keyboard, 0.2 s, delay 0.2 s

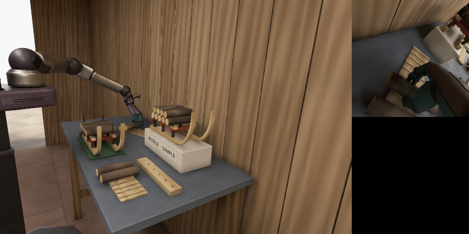R -253 416 1412, -8 99 6, 80 10 -59, 30, tips 15 24 124, 24 69 125, 6 69 125, -10 40 60, -21 40 54. Base. Camera 465, 1 24 97, 100 -4 0

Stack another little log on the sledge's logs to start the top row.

> a15 r33 s21 e2 x15 ring 0 1 -2 little 0 1 -2
